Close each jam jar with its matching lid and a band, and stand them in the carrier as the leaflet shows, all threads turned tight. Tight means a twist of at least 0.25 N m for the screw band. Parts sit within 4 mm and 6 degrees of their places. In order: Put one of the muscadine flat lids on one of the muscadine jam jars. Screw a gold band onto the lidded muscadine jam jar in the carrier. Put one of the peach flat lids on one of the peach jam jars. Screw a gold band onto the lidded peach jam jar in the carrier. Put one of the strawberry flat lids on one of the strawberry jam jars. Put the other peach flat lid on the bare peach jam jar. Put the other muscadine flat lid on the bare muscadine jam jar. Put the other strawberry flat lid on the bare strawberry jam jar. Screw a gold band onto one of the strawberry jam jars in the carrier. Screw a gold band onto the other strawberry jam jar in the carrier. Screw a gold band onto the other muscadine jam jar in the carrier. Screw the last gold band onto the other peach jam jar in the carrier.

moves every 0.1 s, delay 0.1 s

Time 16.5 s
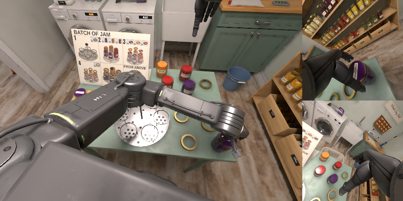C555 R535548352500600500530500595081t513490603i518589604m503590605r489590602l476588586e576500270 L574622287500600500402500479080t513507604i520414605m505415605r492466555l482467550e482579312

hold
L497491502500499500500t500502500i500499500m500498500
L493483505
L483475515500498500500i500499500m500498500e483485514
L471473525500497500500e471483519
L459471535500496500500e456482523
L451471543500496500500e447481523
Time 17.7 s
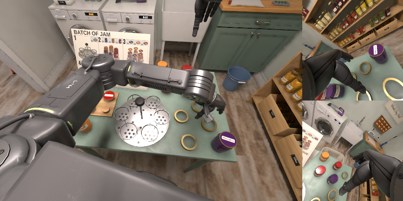C555 R535548352500600500530500595081t513490603i518589604m503590605r489590602l476588586e576500270 L552606308501600500404501471080t513509604i520413605m505413605r492466555l482467550e457569322

R501517486500490500500 L443473550500495501500
R503531477500482500500 L445474549500495501500
R505543469500474500500 L448475546500495500500e449480494
R507554461500466500500e548522486 L454478541e456483492
R507562455500461500500e551528485 L460481536500496500500
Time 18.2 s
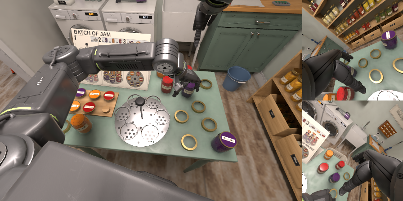C556 R536555347500600500515500599081t513490603i518589604m503590605r489590602l476588586e584502268 L531596327501600500406500465080t513509604i520413605m505413605r492466555l482467550e435563322

R507566451500458501500e551534485 L469485528
R506569449499457501500e549540486 L476488521
R507569449499456501500e545544486 L485492513
R507570449499456500500e539545487 L492496506500499501500
R507570450500456500500e534545488
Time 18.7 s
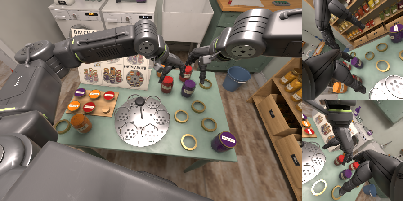C555 R538580330501600500463500593081t513490603i518589604m503590605r489590602l476588586e602514262 L519590338501600500408501462080t513509604i520413605m505413605r492466555l482467550e423558320

R507570450500456500500e528545490
R506570450500456501500e524546492
R506570450499457501500
R506568451499458501500
R506565454500460500500
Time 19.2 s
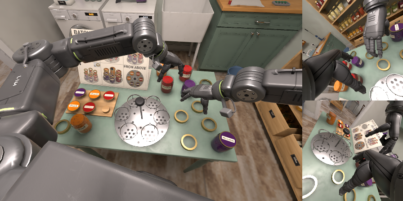C555 R541607312501600500418500558081t513490603i518589604m503590605r489590602l476588586e613531258 L518590339500600500408500461080t513509604i520413605m505413605r492466555l482467550e423558320

R505558459500464500500
R504550464500468500500
R503539471500475500500
R502529478500481500500
R501518486500488500500
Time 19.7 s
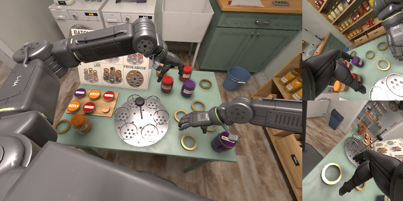C555 R542628297500600500401500515081t513490603i518589604m503590605r489590602l476588586e617549256 L518590339500600500408500461080t513509604i520413605m505413605r492466555l482467550e423558320

hold
hold
hold
hold
hold
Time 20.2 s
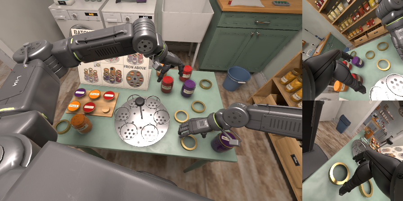C555 R543633294500600500400500505081t513490603i518589604m503590605r489590602l476588586e617553256 L518590339500600500408500461080t513509604i520413605m505413605r492466555l482467550e423558320

hold
hold
hold
R500499498
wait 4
Li499500500r500500501
Lt500501500i499499500m499499500r500502510l501502505
Li498498499m499498500r498493532l501500522
Lt500502499m498498500r496464545l497480539
Lr497443536l493451533
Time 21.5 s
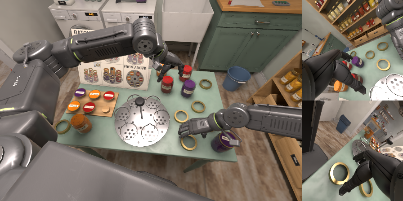C555 R543633293500600500400500505081t513490603i518589604m503590605r489590602l476588586e617552256 L518590339500600500408500461080t513510604i519413605m505412605r492468567l483470556e423558320

Lt500501500r497451516l493448517
Lr501476501l496465500
Lr501491498l500484494
Ll500493496
hold
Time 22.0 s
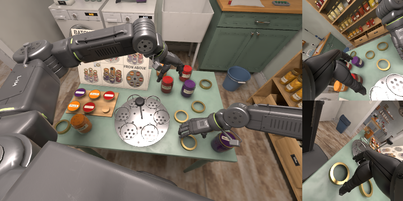C555 R543633293500600500400500505081t513490603i518589604m503590605r489590602l476588586e617552256 L518590339500600500408500461080t513511603i518414605m503411605r489414603l476417588e423558320

R499503497t500503501i500498501m500499500r500498500l500499501e498500503 Ll500499500
R498509495t500510503i500495502m500497501e498503503 Ll501501501
R498516492t500504501i500498501m500499500e497507504
R498523491t500499500m500499500e497511504 Ll500499500
R498526491i500502499e497513504
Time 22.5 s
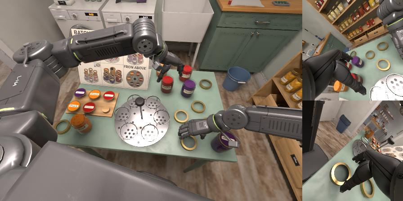C555 R543635293500600500400500505078t513496605i518585606m503588606r490588602l476587586e617553256 L518590339500600500408500461080t513511603i518414605m503411605r489410602l477413586e423558320

R499525493e496515504
R499521495e496513504
R499517497e497511503
R499511498e497508503
Re498505502
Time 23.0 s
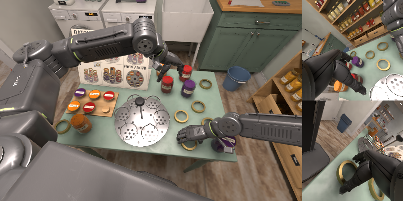C555 R542644290500600500400500504081t512492604i518587605m503588605r490588602l476587586e616557258 L518590339500600500408500461080t513511603i518413605m503411605r489410602l476413586e423558320

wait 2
R500500499
hold
Rt500502501i500499501l500501500
Rt500507501i500492501m500496500r500495500l500498501
Ri500493501l500497502
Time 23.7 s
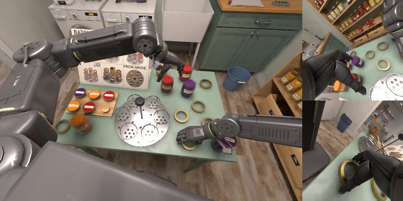C555 R542645290500600500400500505081t512492604i518587605m503588605r490588602l476587586e615558258 L518590339500600500408500461080t513511603i518413605m503411605r489410602l476413586e423558320

Rt500503500m500495500r500495500l500496502
Rt500499500i500501500m500495500r500495500l500495502
Rt500496500m500495500r500495500l500497502
Ri500501500m500495500r500495500l500499501
Rm500495500r500495500l500496502
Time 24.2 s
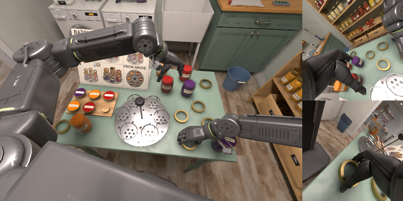C555 R542645290500600500400500505075t513494604i518582606m503580605r490579602l476581590e615558258 L518590339500600500408500461080t513511603i518413605m503411605r489410602l476413586e423558320

Ri500501500m500495500r500495500
Rt500499500m500495500r500495500
Rm500495500r500495500l500496501
Rt500507502i500498500m500500499r500501500l500499500
Rt500516503i500494501m500499500
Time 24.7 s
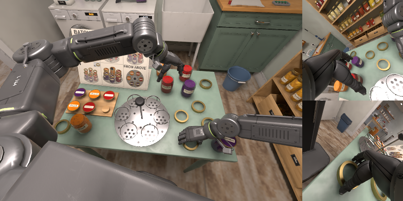C555 R542646290500600500400500505076t513491604i518583606m503575606r490572602l477575592e615558258 L518590339500600500408500461080t513511603i518413605m503411605r489410602l476413586e423558320

Rt500523503i500491501m500497499
Rt500519502i500492501m500493500
Rt500514502m500489500r500496500
hold
R499493499t499513501m500489499r500495500
R500482499500499500500
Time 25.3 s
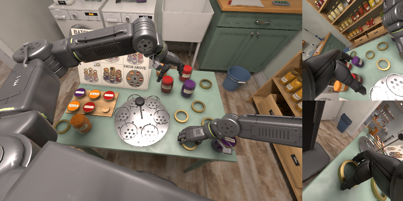C555 R542645290500600500400500505068t513497605i518578606m503578606r489574602l476576591e615558258 L518590339500600500408500461080t513511603i518413605m503411605r489410602l476413586e423558320

R501466499500496500500
R503449499500491500500t498516502r501499500e508475490
R510436499500482500500e510472486
R519428499500473500500e509471484
R531432499500463500500e508476485
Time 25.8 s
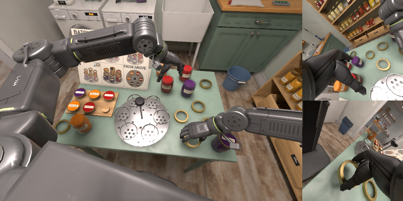C555 R543633290500600500400500497068t513497605i518577606m503577605r490574602l476576591e618552255 L518590339500600500408500461080t513511603i518413605m503411605r489410602l476413586e423558320

R541443498500457501500t498515502m501491500r500497500e505483489
R548459499499453501500e501489497
R551473499499453501500e497488504
R548485500499456500500e494482509
R543493500499461500500e491478513
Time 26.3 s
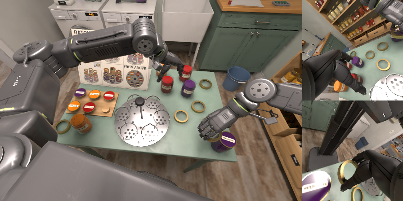C555 R558613290500600501415500447069t512497605i518577606m503578606r489574602l476576591e620545250 L518590339500600500408500461080t513511603i518413605m503411605r489410602l476413586e423558320

R534500499499468499500e489480516 L499499499
R526507499499475499500e490486515
R518509499500483499500e492492512
Re495497508
hold
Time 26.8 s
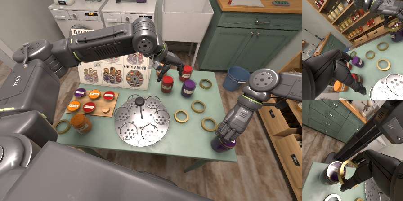C555 R571613290499600500443500418069t512497605i518577606m503578606r489574602l476576591e617539254 L518590339500600500408500461080t513511603i518413605m503411605r489410602l476413586e423558320

Rt500515502m500491499r500498500
hold
hold
hold
hold
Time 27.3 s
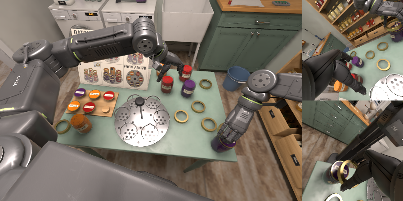C555 R573614290500600501446500416068t512497605i518577606m503578606r489574602l476576591e617538255 L518590339500600500408500461080t513511603i518413605m503411605r489410602l476413586e423558320

hold
R502502497496500501500e496497506
R505504495493500503500e494493508
R509508493491500505500e492493511
R510510492491500505500e491493512
R508512493494500504500e493497510
R506512494
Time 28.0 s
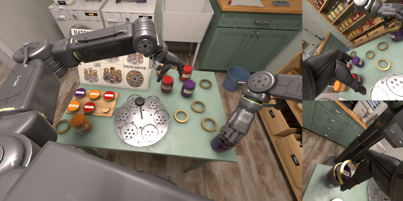C555 R575616288495600492447490416068t512497605i518577606m503578605r489574602l476576591e614536258 L518590339500600500408500461080t513511603i518413605m503411605r489410602l476413586e423558320

R502511496
R501509497
R499506497
R498503496
hold
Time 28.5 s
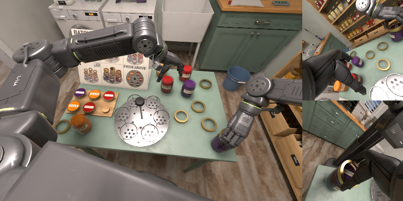C555 R576620287494599490447488416068t512497605i518577606m503578605r489574602l476576591e614537259 L518590339500600500408500461080t513511603i518413605m503411605r489410602l476413586e423558320

R498501497
R498502497503500498500
R498504497506500496500
R498505497508500495500
R498506497509500495500
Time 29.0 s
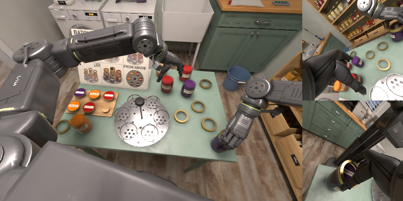C556 R575621286495600492447491416068t512497605i518577606m503577605r489574602l476576591e614537258 L518590339500600500408500461080t513511603i518413605m503411605r489410602l476413586e423558320

Rt499514502i499496501r501498500
hold
hold
hold
hold
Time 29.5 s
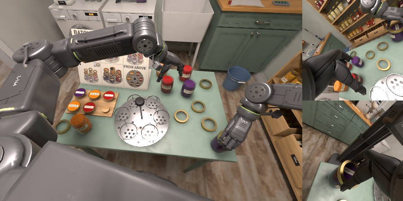C555 R575623286500600500446500416069t512496605i517577607m503577605r490574602l476576591e615536256 L518590339500600500408500461080t513511603i518413605m503411605r489410602l476413586e423558320

R500503499t499527501i499489500m501488499r500497500
R500505499500502500500t500543497i499481499m501484498r500496500
R499506499500515500500t501544497e507510491
R498505499500531499500t501543496i499481499m501483497r501495500e518521473
R498505499500548500500i499480500m500482498e527533453
R498504499500561500500e529537440
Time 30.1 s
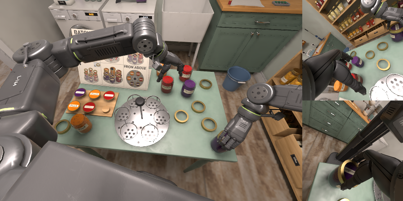C555 R575623287500600500438500422066t513498606i518577606m504578605r489574602l476576591e618538254 L518590339500600500408500461080t513511603i518413605m503411605r489410602l476413586e423558320

R499504499500569500500t499542496e526532434
R499504499500572500500e520523433
R498504500500574500500e514516437
R499504501500574500500e508511440
R499504501500572500500e504511445
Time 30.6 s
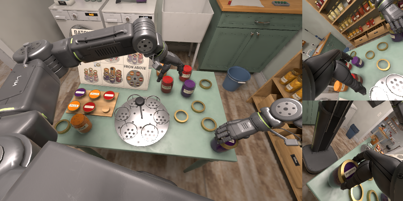C555 R575624287500600500400500495066t513499606i517577607m503578605r489574602l476576591e627548231 L518590339500600500408500461080t513511603i518413605m503411605r489410602l476413586e423558320

R499504501500570500500e501511453
R499503501500565500500e499512464
R500502501501560501500t499541496i499478499m501481498r501493500
R500498501501545501500
R500493501
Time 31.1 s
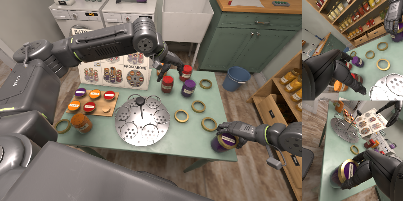C555 R574624287501600499433502575066t513499606i518577607m503578605r489574602l476576591e628552214 L518590339500600500408500461080t513511603i518413605m503411605r489410602l476413586e424558320

R500492500501503500500
R500493499500481500500
R500494498500461499500
R499496498500447500500
R499496499501439501500
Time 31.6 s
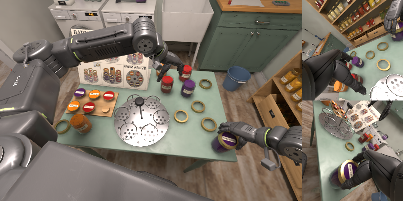C555 R574623287500600499438501578066t513499606i518577606m504578605r489574602l476576591e627553212 L518590339500600500408500461080t513511603i518413605m503411605r489410602l476413586e423558320

R498496499501435502500
R498496500501434502500e498497547
R498496499501433502500e495496553
R499496499500437502500e493496552
R499496499500442501500
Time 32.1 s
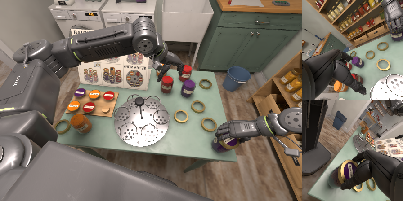C555 R575623286501600500400501508066t513499606i518577606m504578605r489574602l476576591e627552225 L518590339500600500408500461080t513511603i518413605m503411605r489410602l476413586e423558320

R499501499500458501500t499540497
R499507499
R499509499499499500500
R499506499499520499500
R499504499500540499500
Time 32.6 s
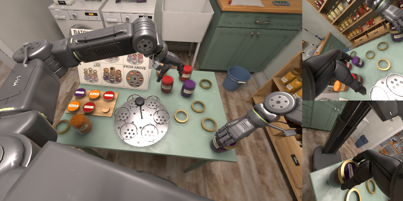C556 R575624286499600500409499458066t512499606i518577606m504578605r489574602l476576591e625552237 L518590339500600500408500461080t513511603i518413605m503411605r489410602l476413586e423558320

R499503500500553499500
R499503500500561500500e507498455
R500504500500565500500
R500504500500567500500
R500504500500567500500
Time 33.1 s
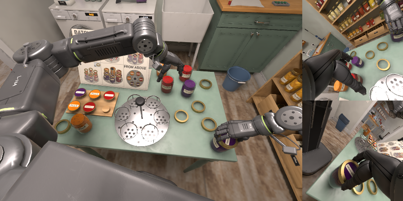C555 R575624287501600500402501519066t511499605i518577606m504578605r489574602l476576591e628552224 L518590339500600500408500461080t513511603i518413605m503411605r489410602l476413586e423558320

R500503501501563501500
R500503500501557501500
R500502500501543501500
R500502500t502540497r501492500
hold
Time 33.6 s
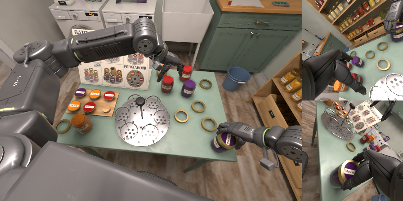C555 R574624288501600499444501583066t511499606i518577606m504578605r489574602l476576591e628553213 L518590339500600500408500461080t513511603i518413605m503411605r489410602l476413586e424558320

hold
R500502499500502500500
hold
hold
hold
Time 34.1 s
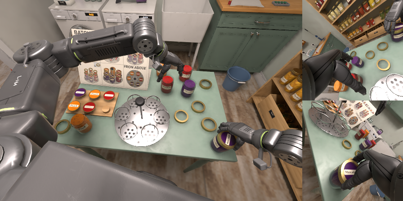C555 R574624288500600500453500588066t512499606i518577606m504578605r489574603l476576591e628553212 L518590339500600500408500461080t513511603i518413605m503411605r489410602l476413586e423558320

R500500499
R500498499 L500500499
R500492499 L500503498495500498500
R498485500500498500500 L501507496490500495500
R491477504500490500500 L501512494481500491500
R481471508500481500500 L501515493474500488500
R471467513500469500500t501540497m500482498r501495500 L501518491466500486500
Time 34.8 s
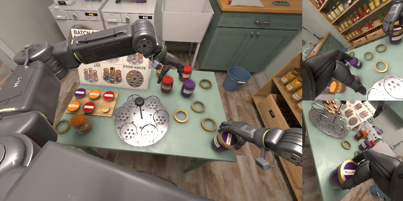C555 R573620288500600500450500586066t513499606i518577606m504578605r489573603l476576591e627552212 L519592338505599488408500462080t513511603i518413605m503411605r489410602l476413586e422562319

R463465518500460500500e499483548 L502520491461500484500e498520495
R457463521500453500500r501493500 L503520490458500483500e502536491
R454462523500448500500 L503520489457499482500
R451462523500446501500 L504518486457499481500
R450462524500445501500 L505517483458499481500
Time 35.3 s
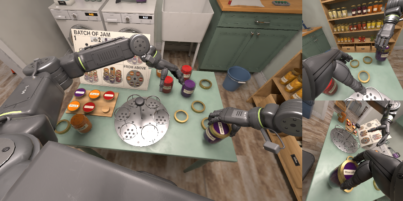C555 R561609294501600499416501554066t513499606i517577606m503577606r489573603l476576591e627547228 L520599333522581446408499462080t513511603i518413605m503411605r489410602l476413586e422571317

R449463523500445502500 L507513478460500483500
R449464523500445502500e462491579 L510510471465500485500
R452466521500448502500t499541497r502494499 L514506464475500489500
R456469519500453501500 L516503458
R463473516500460501500e457492554 L515501460
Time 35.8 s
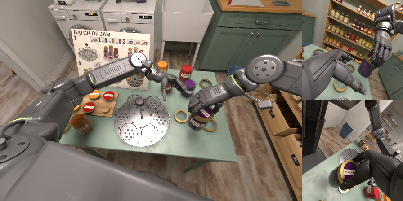C556 R543596303501600499401501485066t514499606i517577606m503577606r489573603l476576591e616543257 L524602323535540415408500462080t513511603i518413605m503411605r489410602l476413586e425586311

R469477513500467501500t498541496r501496500e460486543 L512500466
R476482510500474501500e465480532 L508499477
R482487507501481500500e471478523
R489491504501488500500r502493500e480483514
hold
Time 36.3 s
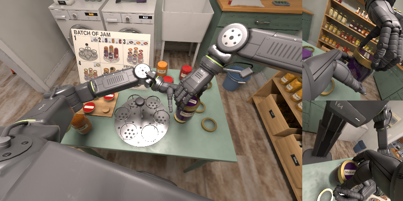C556 R532588309500600499417499444066t512499606i518577606m503578606r489574603l476576591e602538273 L529603312536534413408501462080t513511603i518413605m503411605r489410602l476413586e425590308

hold
hold
hold
hold
hold
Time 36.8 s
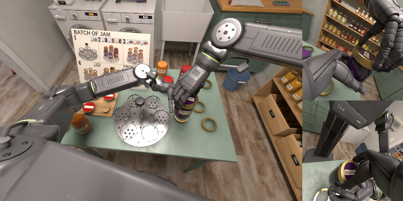C556 R530587309500600499420500439066t512499606i518577606m503578606r490574603l476576591e599535275 L529602312536534413408501462080t513511603i518413605m503411605r489410602l476413586e425590308

hold
L500500498
L501500498
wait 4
Lt500491501i500504500m500505500r500505500l500504502
Li500504500
Lt500492501i500503500m500505500r500505500l500505502
